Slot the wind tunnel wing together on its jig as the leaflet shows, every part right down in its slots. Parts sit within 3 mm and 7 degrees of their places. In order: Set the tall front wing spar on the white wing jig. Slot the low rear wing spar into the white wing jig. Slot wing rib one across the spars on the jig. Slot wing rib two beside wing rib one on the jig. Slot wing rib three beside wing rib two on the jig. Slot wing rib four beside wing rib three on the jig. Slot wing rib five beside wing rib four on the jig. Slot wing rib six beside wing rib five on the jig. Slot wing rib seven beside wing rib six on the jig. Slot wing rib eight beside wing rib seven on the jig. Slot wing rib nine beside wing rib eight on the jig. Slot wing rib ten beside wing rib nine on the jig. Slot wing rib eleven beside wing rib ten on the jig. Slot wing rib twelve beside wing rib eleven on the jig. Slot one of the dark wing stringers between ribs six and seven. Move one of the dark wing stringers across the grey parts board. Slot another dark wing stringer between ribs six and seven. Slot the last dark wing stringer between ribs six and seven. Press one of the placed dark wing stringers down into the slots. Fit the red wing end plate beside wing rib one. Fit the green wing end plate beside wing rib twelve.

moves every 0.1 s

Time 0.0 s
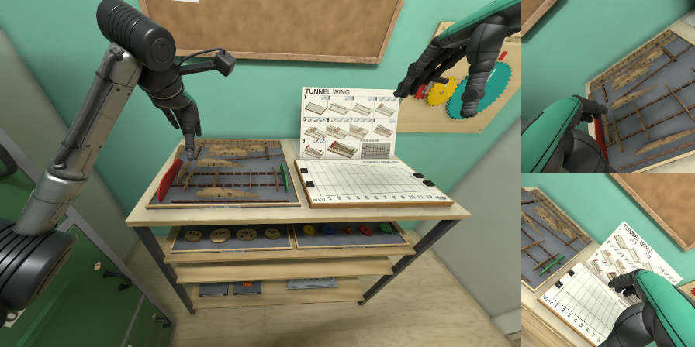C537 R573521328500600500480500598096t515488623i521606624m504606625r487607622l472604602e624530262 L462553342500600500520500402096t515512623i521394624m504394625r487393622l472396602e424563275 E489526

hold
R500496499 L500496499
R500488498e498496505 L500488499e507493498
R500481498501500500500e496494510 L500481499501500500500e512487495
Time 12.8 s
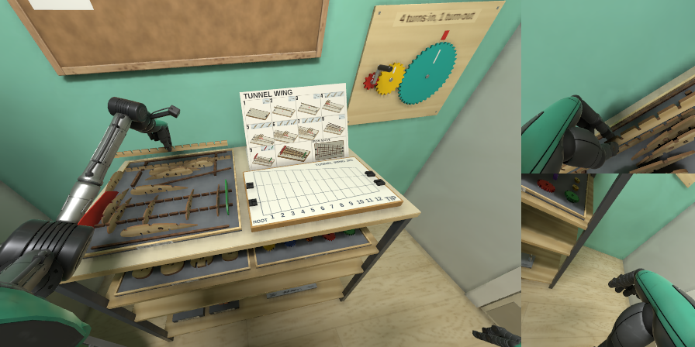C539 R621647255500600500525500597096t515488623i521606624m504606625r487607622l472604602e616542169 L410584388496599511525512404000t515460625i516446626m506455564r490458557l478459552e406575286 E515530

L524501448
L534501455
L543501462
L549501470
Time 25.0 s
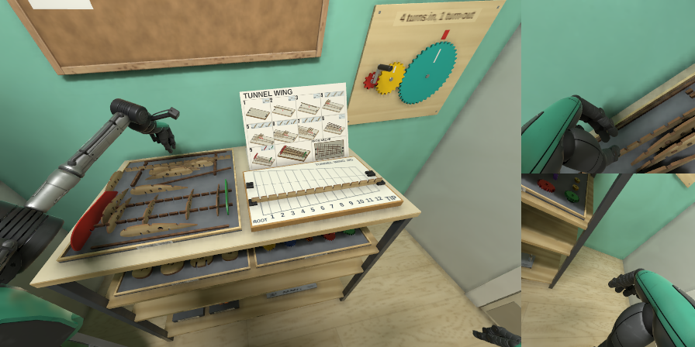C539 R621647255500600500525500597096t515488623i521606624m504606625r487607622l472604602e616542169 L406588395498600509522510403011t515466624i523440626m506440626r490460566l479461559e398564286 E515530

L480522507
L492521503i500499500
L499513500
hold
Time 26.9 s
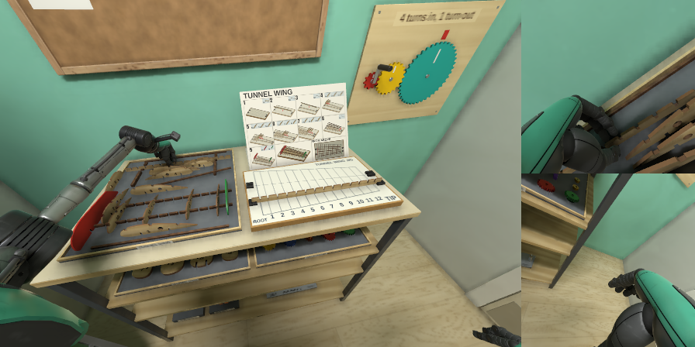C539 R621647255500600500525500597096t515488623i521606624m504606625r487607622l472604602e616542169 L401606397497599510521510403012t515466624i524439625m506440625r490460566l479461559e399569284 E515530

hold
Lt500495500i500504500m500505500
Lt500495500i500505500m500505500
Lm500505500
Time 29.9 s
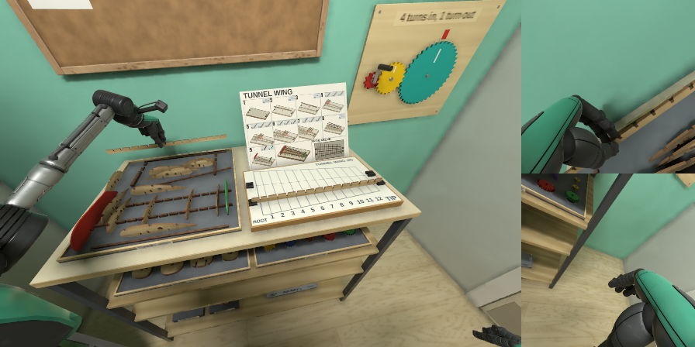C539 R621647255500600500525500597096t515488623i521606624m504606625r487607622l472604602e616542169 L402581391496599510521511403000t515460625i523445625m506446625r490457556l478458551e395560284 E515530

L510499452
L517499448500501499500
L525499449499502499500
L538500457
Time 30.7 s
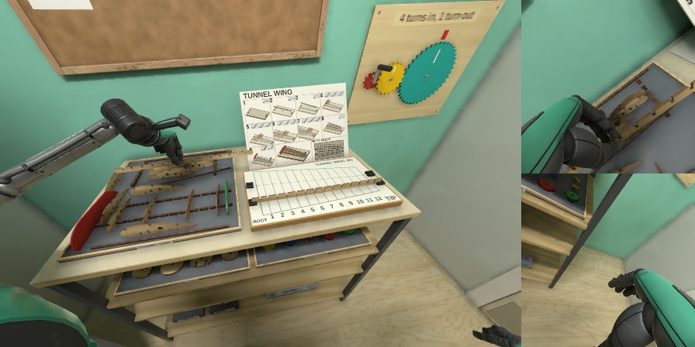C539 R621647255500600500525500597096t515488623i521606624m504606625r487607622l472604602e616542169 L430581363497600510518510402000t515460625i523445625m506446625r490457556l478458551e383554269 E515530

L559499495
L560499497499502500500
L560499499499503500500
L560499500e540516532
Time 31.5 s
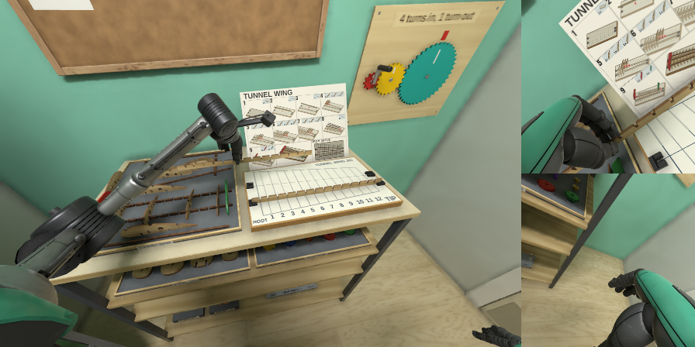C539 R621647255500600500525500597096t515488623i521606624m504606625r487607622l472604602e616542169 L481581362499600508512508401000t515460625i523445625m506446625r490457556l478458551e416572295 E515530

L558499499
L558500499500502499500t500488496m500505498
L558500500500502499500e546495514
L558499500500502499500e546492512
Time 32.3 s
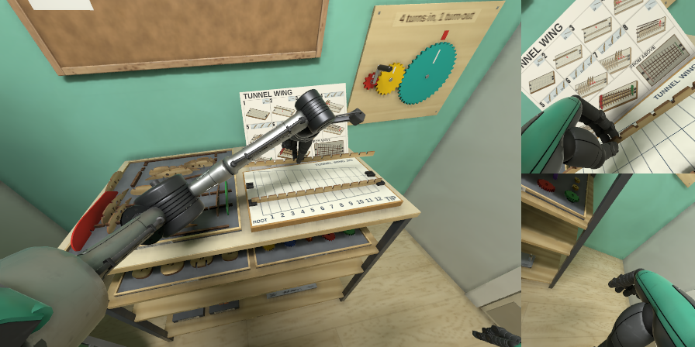C539 R621647255500600500525500597096t515488623i521606624m504606625r487607622l472604602e616542169 L528583363499600507508507401000t515460625i523445625m506446626r490457556l478458551e455568305 E515530

L522535500
L507538500
L501529500
L499515500
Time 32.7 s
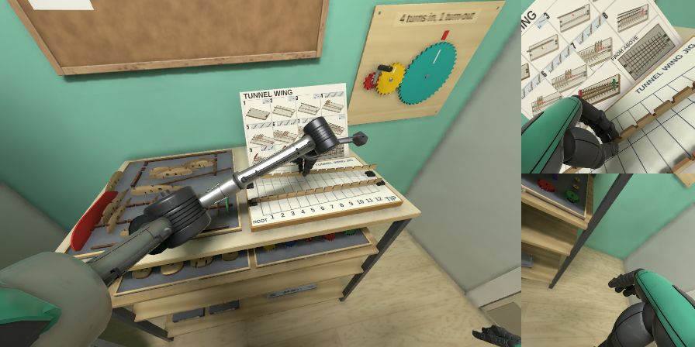C539 R621647255500600500525500597096t515488623i521606624m504606625r487607622l472604602e616542169 L532595362500600507507507400000t515460625i523445625m506446626r490457556l478458551e458573302 E515530

L499505500
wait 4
L499500500
hold
hold
hold
L500501500
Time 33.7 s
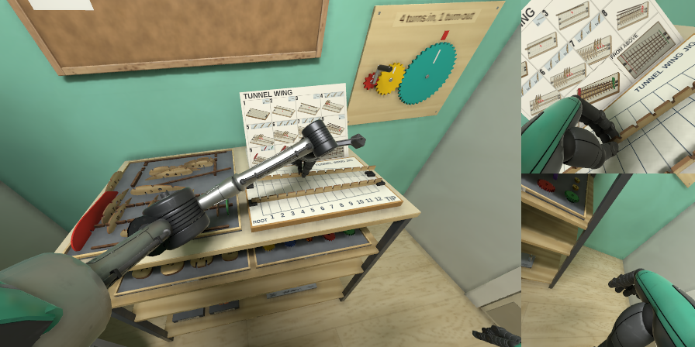C539 R621647255500600500525500597096t515488623i521606624m504606625r487607622l472604602e616542169 L531597363500600507507507400000t515460625i523445625m506446626r490457556l478458551e457573302 E515530

L500503500500499501500
L500505500500498501500
L500505499500498501500m499506497
L500505499500499501500
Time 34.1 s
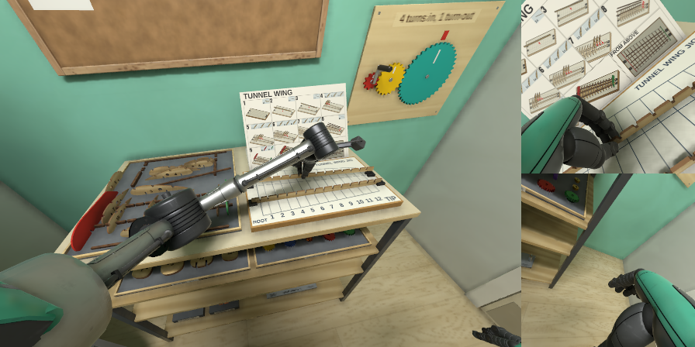C539 R621647255500600500525500597096t515488623i521606624m504606625r487607622l472604602e616542169 L531598363499600507509507401000t515460625i523445625m506446626r490457556l478458551e458574302 E515530

L500505500
L500505500
L500505500
L500504500
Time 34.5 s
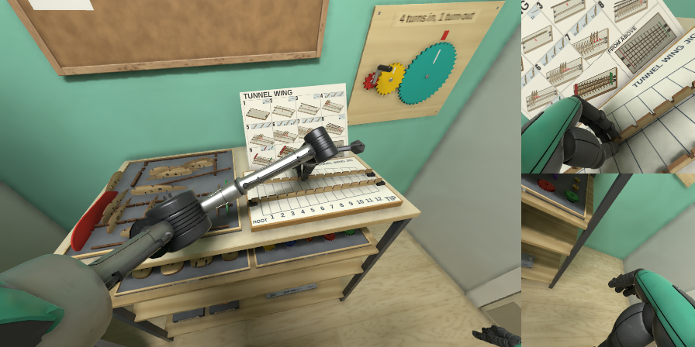C539 R621647255500600500525500597096t515488623i521606624m504606625r487607622l472604602e616542169 L531601363498600507509507401000t515460625i523445625m506446626r490457556l478458551e458575301 E515530

L499504500
L499505500
L499505500
L500505500
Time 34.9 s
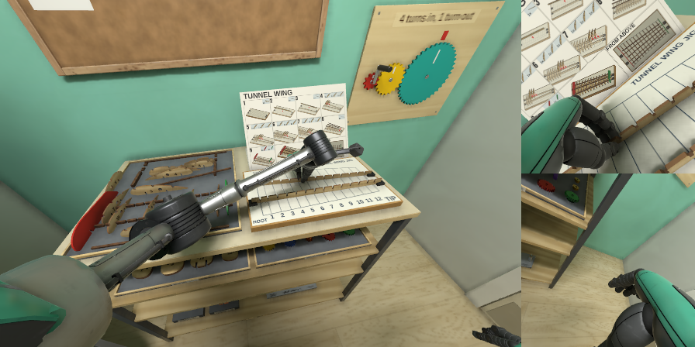C539 R621647255500600500525500597096t515488623i521606624m504606625r487607622l472604602e616542169 L531603363499600507509507401000t515460625i523446625m506446625r490457556l478458551e458575301 E515530

hold
hold
L500500500
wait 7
Lt501492497i500504498m500504498
Lt500498500i500501500m500501500
Lt500501500i500499500m500499500
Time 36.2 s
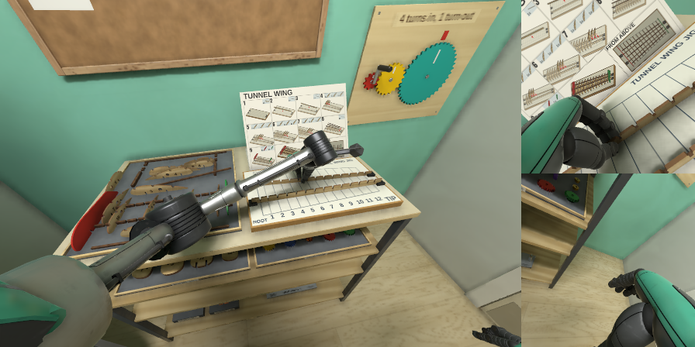C539 R621647255500600500525500597096t515488623i521606624m504606625r487607622l472604602e616542169 L531603363498600507509507401000t515460625i523445625m506446625r490457556l478458551e458575301 E515530

Lt500501500i499498500m500499500
L500500500t500502500i500498500m500498500
Lt500503500i500497500m500497500
Lt500506500i500496500m500495500r500501502l500501501
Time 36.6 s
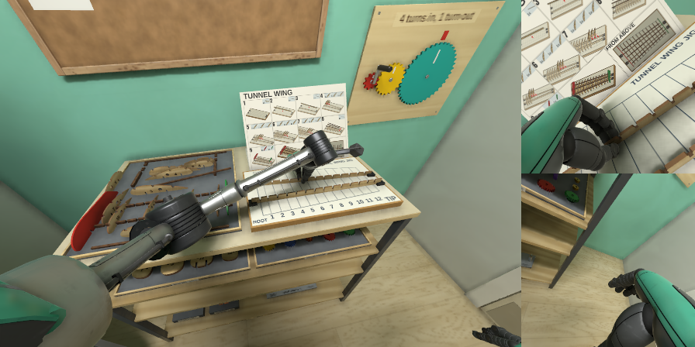C539 R621647255500600500525500597096t515488623i521606624m504606625r487607622l472604602e616542169 L531603363498600507509507401005t515463625i523442625m506443626r490457556l478458551e458575301 E515530

Lt500507500i500497500r500502504
Lr500503505l501502505
Lr500501506l501501504
Lt501503499
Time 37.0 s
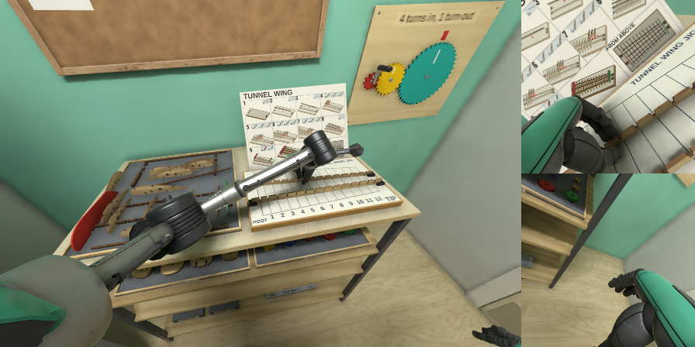C539 R621647255500600500525500597096t515488623i521606624m504606625r487607622l472604602e616542169 L531603363498600507509507401013t514468624i523440625m506439626r490460562l479460556e458575301 E515530

Lr500500504l500500502
Lr500500502
Lt500498500r500500502l500500502
L500499500t500497501
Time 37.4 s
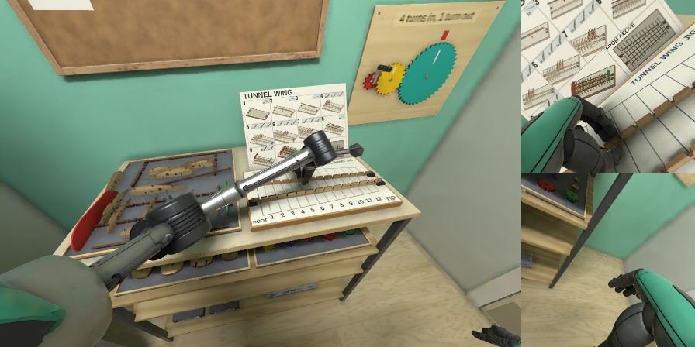C539 R621647255500600500525500597096t515488623i521606624m504606625r487607622l472604602e616542169 L531603363498600507509507401014t515469624i523440625m506439626r490459565l478460558e458575301 E515530

L500495500r500500501l500500502
L500491500
L500489500
L500489500
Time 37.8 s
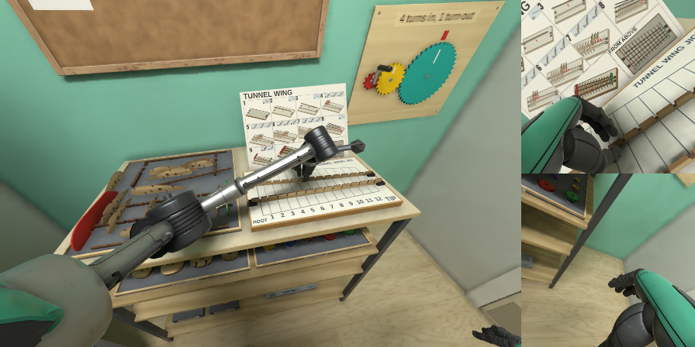C539 R621647255500600500525500597096t515488623i521606624m504606625r487607622l472604602e616542169 L531599363498600507509507401012t515467624i523440625m506439626r490459566l478461559e458575301 E515530

hold
hold
hold
R500499500 L500499500
R501493500e503490504 L500492499e505500494
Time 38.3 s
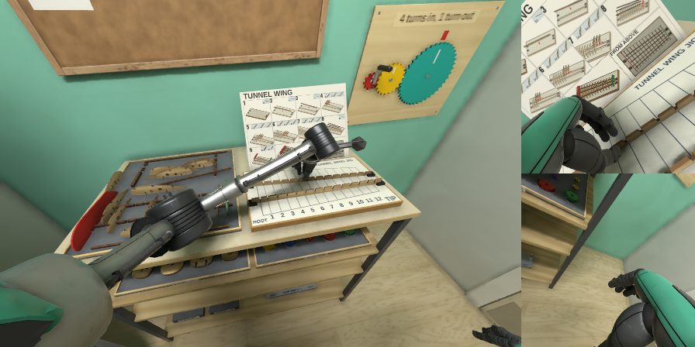C539 R621647255500600500525500597096t515488623i521606624m504606625r487607622l472604602e616542169 L531598363498600507509507401012t515467624i523440625m506439626r490459566l478461559e459574301 E515530

R501485500501500500500e506478506 L500483499e510497487
R500477500e505472505 L500475499e512490483
R499473500e503472501 L499472499e513485483
R500472500e502474499 L499473499e512483485
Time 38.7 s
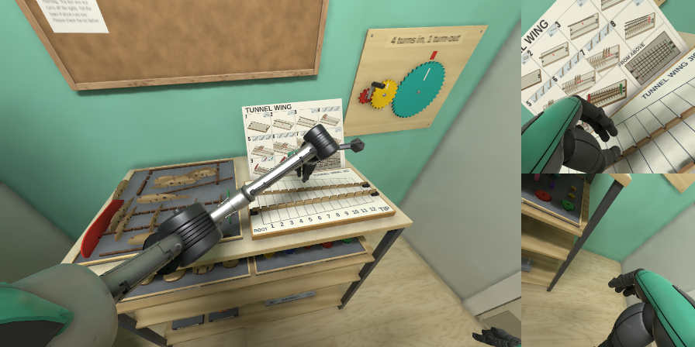C537 R622647259500600501525499597096t515488623i521606624m504606625r487607622l472604602e619542174 L533597367499600507509507401012t515467624i523440625m506439626r490459566l478461559e465580300 E515530

R499476499e502477500 L500478500e510483486
R500480500e502479501 L500481501e509483487
R500481500e502480501 L500481501e510483486
R500484499e503481503 L500486500e509484485
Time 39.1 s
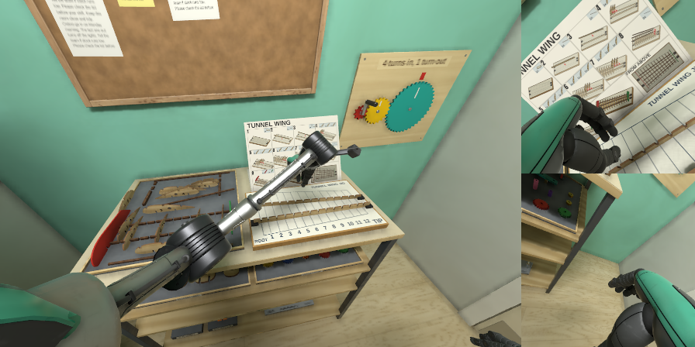C535 R623648263500600501525499597096t515488623i521606624m504606625r487607622l472604602e620543178 L534599371499600507509507401012t515467624i523440625m506439626r490459566l478461559e470583298 E515530

R499491499499500500500e503487504 Le509491486
R500498499
hold
hold
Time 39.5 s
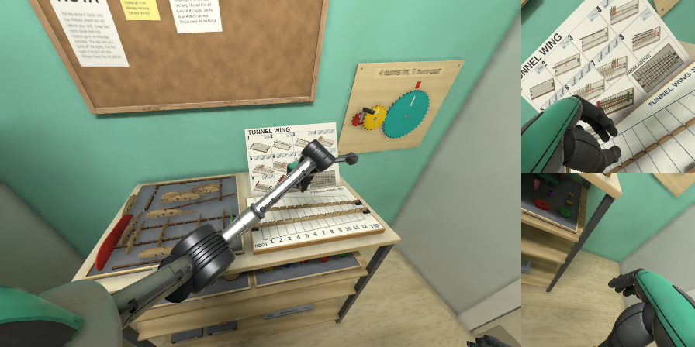C535 R623651264500600500525500597096t515488623i521606624m504606625r487607622l472604602e621543180 L534602372498600507509507401012t515467624i523440625m506439626r490459566l478461559e472584296 E515530

hold
hold
Lt499503500i500496501m500501499
Lt499514502i500483503m499510490
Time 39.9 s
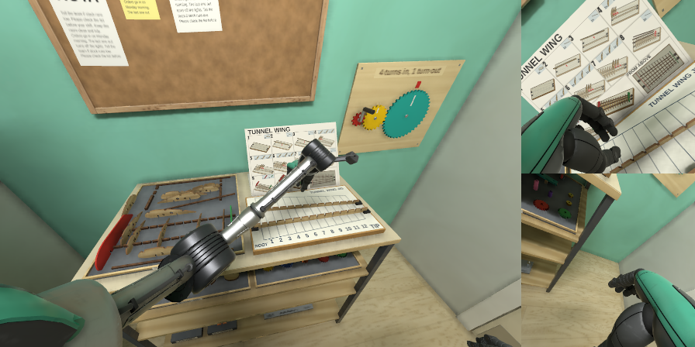C535 R623651264500600500525500597096t515488623i521606624m504606625r487607622l472604602e621543180 L534602372498600507509507401014t515468625i523438626m506440625r490459566l478461559e472584296 E515530

Lt499530502i498467502m499519471
Lt500539499i495462498m500515462
Lt501533497i495471496m501506465
Li494485496m501500479
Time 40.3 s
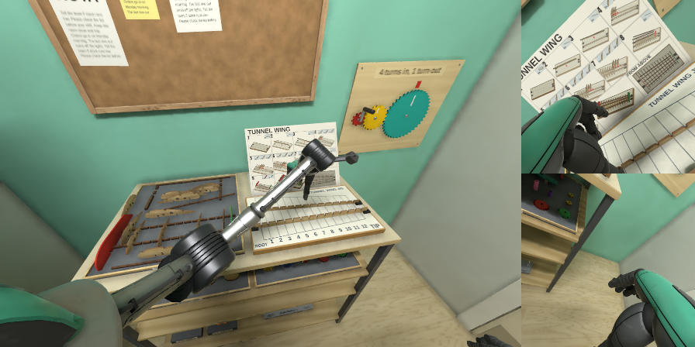C535 R623651264500600500525500597096t515488623i521606624m504606625r487607622l472604602e621543180 L534602372498600507509507401066t515508624i519397625m506457583r490459566l478461559e472584296 E515530

Lm501501490
Lm500500495
Lt500495501i499501500m500499496
L496500499500503500500t499489501i499507501
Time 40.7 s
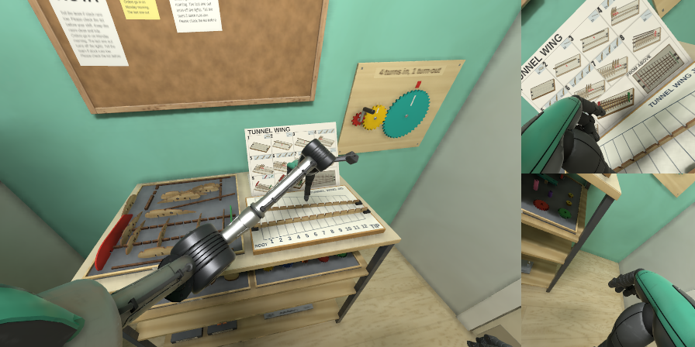C535 R623651264500600500525500597096t515488623i521606624m504606625r487607622l472604602e621543180 L534602372498600507509507401068t516509624i515396624m506457575r490459566l478461559e472584296 E515530

L490500496500507500500t500484501i500511501e482506503
L483501494500512500500t500487500i500514501e468508506
L477501492500516500500t500488500i500514500e458508506
L474502491499518499500t500487500i500513500e452506505
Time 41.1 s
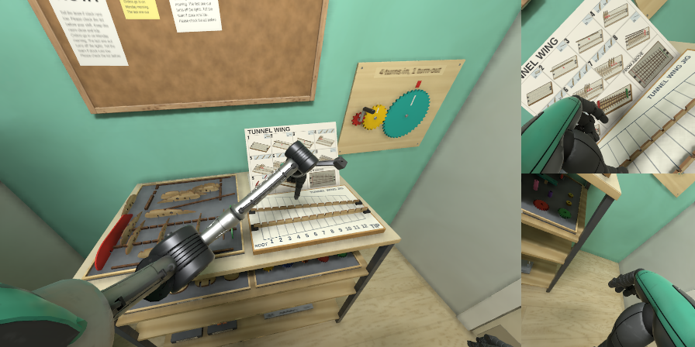C535 R623651264500600500525500597096t515488623i521606624m504606625r487607622l472604602e621543180 L527602369500600508491508401043t515493624i515413625m506456574r490459566l478461559e461587297 E515530

L473502489499520499500t500485500i500513500e452506501
L472502489500521500500t500487500i500513500
L472502489500521500500t500490500i500512500
L472502490499520499500t500492500i500512500
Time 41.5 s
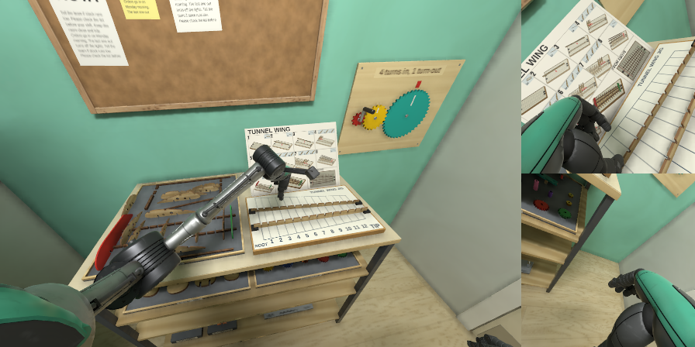C535 R623651264500600500525500597096t515488623i521606624m504606625r487607622l472604602e621543180 L517603365502600508466508406022t515479624i515426625m506456574r490459566l478461559e442590296 E515530

L472501490499520499500t500492500i500511500
L472501490500520499500t500491500i500510500
L472502490500521500500t500497500i500505500
L472503490499521500500t500496500i500503500
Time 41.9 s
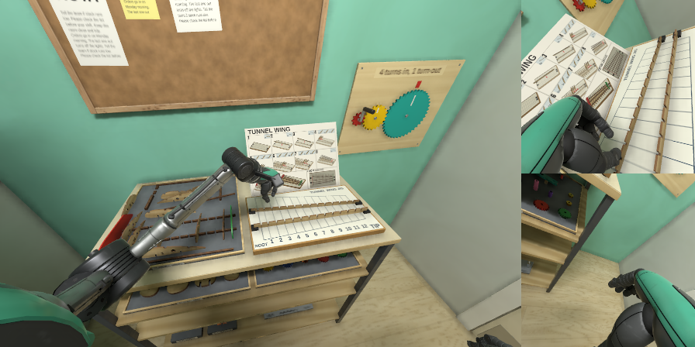C535 R623651264500600500525500597096t515488623i521606624m504606625r487607622l472604602e621543180 L505604359504600507437508422008t515470624i515438625m506456574r490459566l478461559e427591291 E515530

L472502490499520500500t500499499i500502499
L472502490500520499500t500494498i501507498m500500498r500500499l501500499
L472502491500520499500t500498500i500501500m500501500r500500501l501500500
L472502491499520499500t500498500i500502500m500501500r500501500
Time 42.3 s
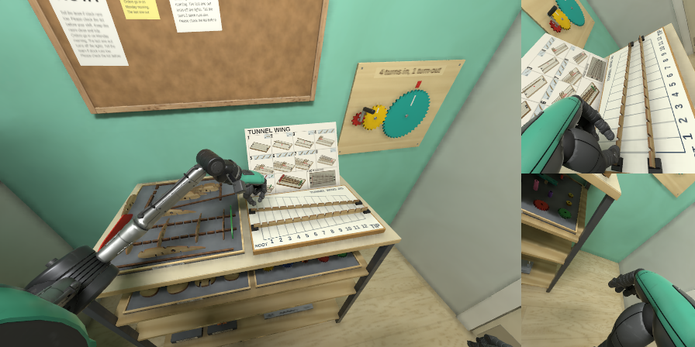C535 R623651264500600500525500597096t515488623i521606624m504606625r487607622l472604602e621543180 L493605355507600505418508443002t515466624i516442625m506457573r490460566l479461559e415589287 E515530

L472502490499520500500t500495499i500504499m500500498r500500498l500500499
L472502490499520500500t500501501i500498501m500499501r499500500l500500501
L472502490499520500500r500500501
L473502490499521500500m500500502
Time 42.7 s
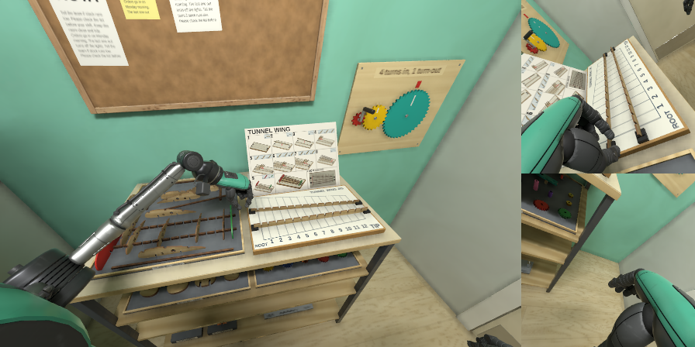C535 R623651264500600500525500597096t515488623i521606624m504606625r487607622l472604602e621543180 L482605351508600502405508469004t515467625i516440626m506456574r490460566l479461560e407586283 E515530

L473502490500521500500t500501500
L473503490500520500500
L472503490499520500500
L472502490499520500500
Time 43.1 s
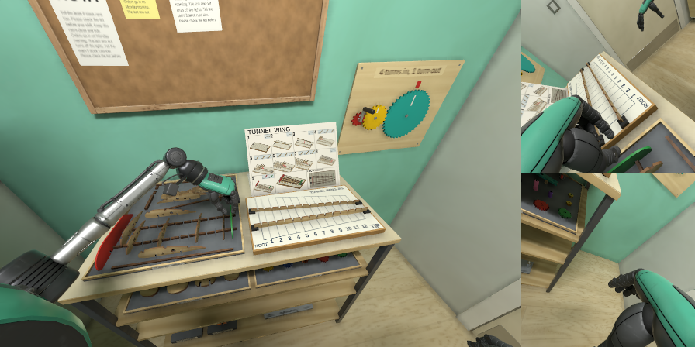C535 R623651264500600500525500597096t515488623i521606624m504606625r487607622l472604602e621543180 L471606346509600500400509498004t515467624i516440626m506456574r490460566l479461560e402583281 E515530

L473503490499520500500
L473503490499521500500e493491501
L473502490499521500500e493489502
L473502490499520500500
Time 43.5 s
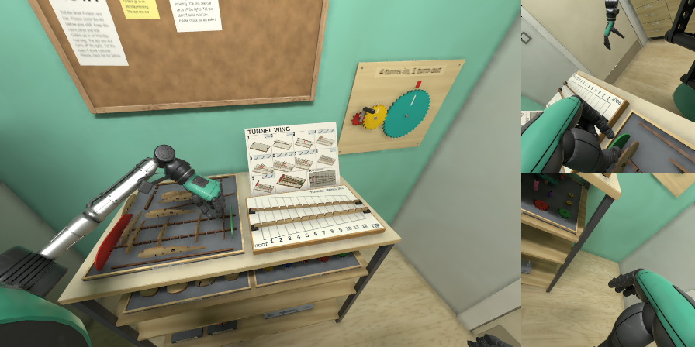C535 R623651264500600500525500597096t515488623i521606624m504606625r487607622l472604602e621543180 L460607341509600497404510527004t515467624i516440626m506456574r490460566l479461560e399580280 E515530

L473502490499520501500
L473503490499520501500
L473502490500521501500
L473502490500521500500e492485502
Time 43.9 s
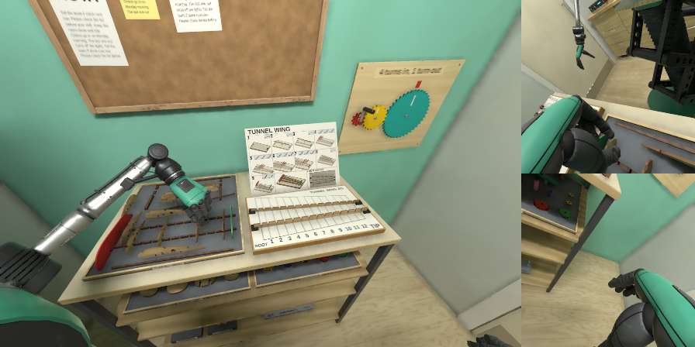C535 R623651264500600500525500597096t515488623i521606624m504606625r487607622l472604602e621543180 L449608337508600495416510553004t515467624i516440626m506456574r490460566l479461560e398577281 E515530

L473502490499520500500e489479503
L472502490499520501500e489477503
L473502490499520501500e491480501
L473502490500520501500e492481501
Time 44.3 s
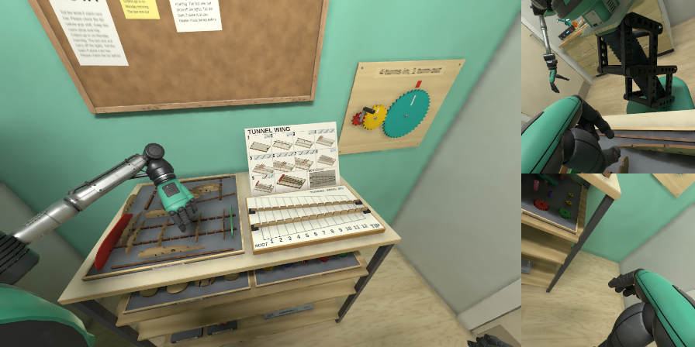C535 R623650264500600500525500597096t515488623i521606624m504606625r487607622l472604602e621543180 L439609333506600492432510573004t515467624i516440626m506456574r490460566l479461560e393568282 E515530

L474502490500520500500e493482500
L474502490499521500500e494483500
L473502490499521500500e494481501
L474506490500520501500e493481499
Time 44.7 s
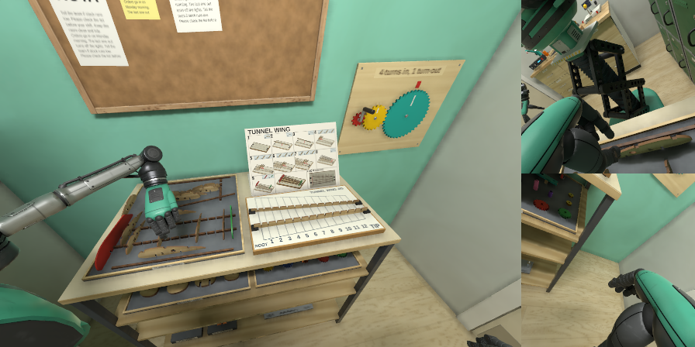C535 R623651264500600500525500597096t515488623i521606624m504606625r487607622l472604602e621543180 L426610328503599490459511591004t515467624i516440626m506456574r490460566l479461560e390561281 E515530

L476510491500518501500e494483498
L482516493500513500500e497489500
L490519496500508500500e500497501
L496515498
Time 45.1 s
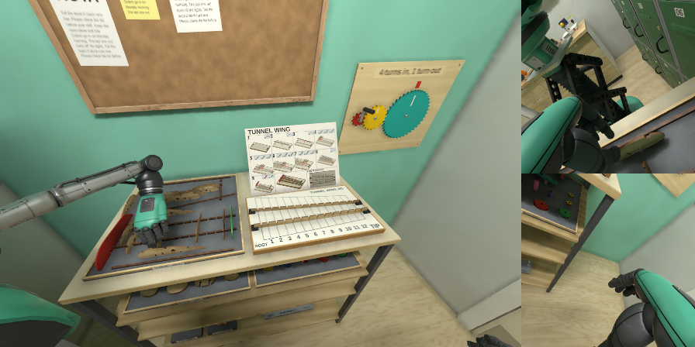C535 R623651264500600500525500597096t515488623i521606624m504606625r487607622l472604602e621543180 L420617326502599490475510596004t515467624i516440626m506456574r490460566l479461560e389556281 E515530

L499508499
hold
hold
L502504500500500499500
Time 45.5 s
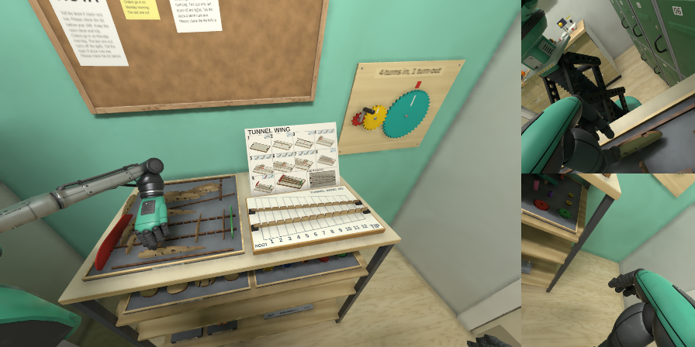C535 R623651264500600500525500597096t515488623i521606624m504606625r487607622l472604602e621543180 L420618325501599490475510596004t515467624i516440626m506456574r490460566l479461560e389557281 E515530

L504509500
L503513500
L502513500
L501511500
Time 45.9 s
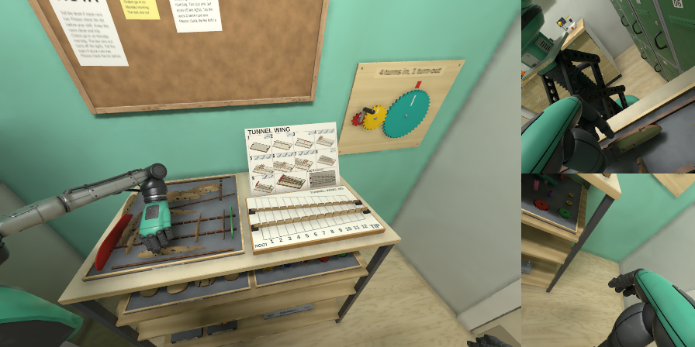C535 R623651264500600500525500597096t515488623i521606624m504606625r487607622l472604602e621543180 L421623325502599489475511596004t515467624i516440626m506456574r490460566l479461560e390558282 E515530

L500508500
L499504500
hold
hold
Lt500497500i500504500
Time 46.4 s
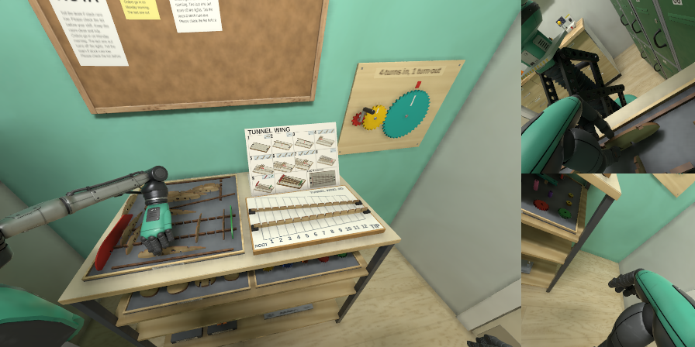C535 R623651264500600500525500597096t515488623i521606624m504606625r487607622l472604602e621543180 L421625325502599490475511596004t515467624i516440626m506456574r490460566l479461560e390559282 E515530

Lt500495500i500506500
Li501506500
Lt500496500i501507499
Lt500496500
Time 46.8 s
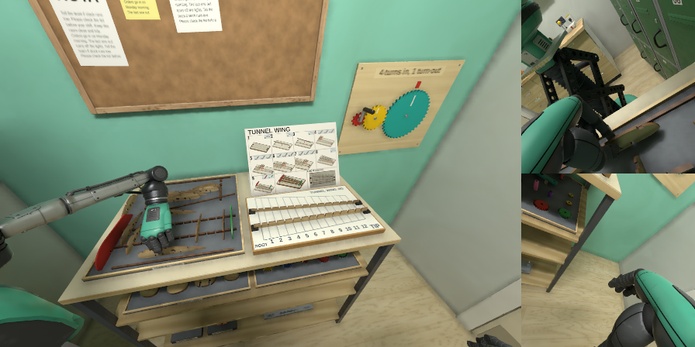C535 R623651264500600500525500597096t515488623i521606624m504606625r487607622l472604602e621543180 L421625325502599490475511596000t515463625i517446626m506456574r490460566l479461560e390559282 E515530

Lt500499499i500503499
Lt500494498i501506498m500500498r500500498l500500498
Lt500493497i501508497m500500497r500500497
Lm500500497l501500497
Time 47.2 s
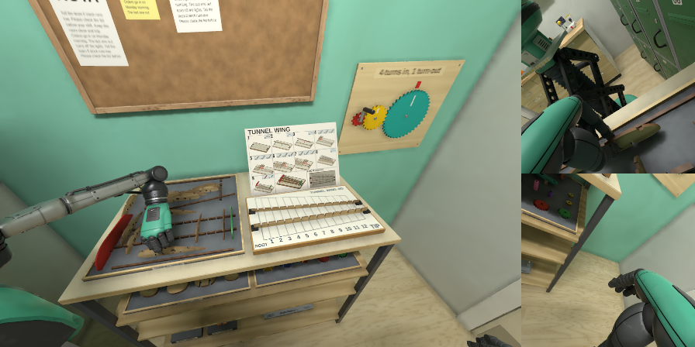C535 R623651264500600500525500597096t515488623i521606624m504606625r487607622l472604602e621543180 L421625325502599490475511596000t515462624i516447626m506456572r490460564l479461558e390559282 E515530

L500498500t501493498m500500497r500500497
L500489500m500500497r500500497l501500498
L500478500m500500497r500500497l500500498
L500467500
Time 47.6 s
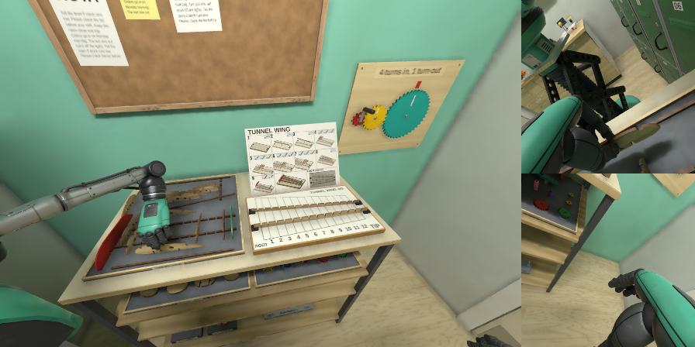C535 R623651264500600500525500597096t515488623i521606624m504606625r487607622l472604602e621543180 L421619326502599490475510596000t515462624i516448625m506456569r490460561l479460555e390558281 E515530

L500460500m500500497r500500497l500500498e495484498
L506459502500497500500e497481501
L516462506499492500500e501484505
L526474509499486500500m500499498r500499499l500499498e505492509
